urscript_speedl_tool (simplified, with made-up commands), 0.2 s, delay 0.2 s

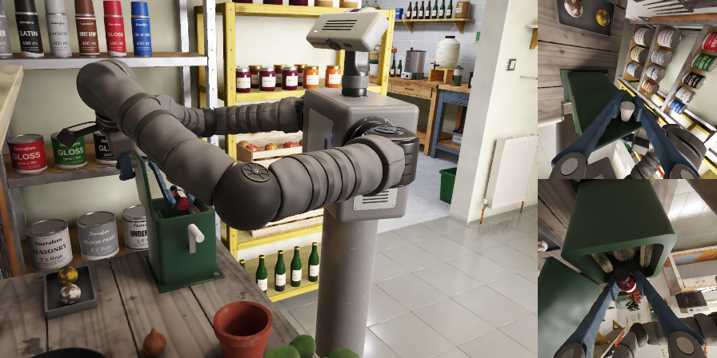R -202 380 924, 31 72 -62, 89 1 46, 28. L -313 295 891, -14 81 58, -42 -57 70, 15. Camera 1452, 1 33 94, 100 -2 0

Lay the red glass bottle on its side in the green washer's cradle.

right: speedl(in_tool([0.049, 0.001, 0.050, 0.00, 0.00, 0.00]), a=5)
right: rq_move(216)
left: speedl(in_tool([0.000, 0.000, 0.000, 0.00, 0.00, 0.00]), a=5)
left: rq_move(255)
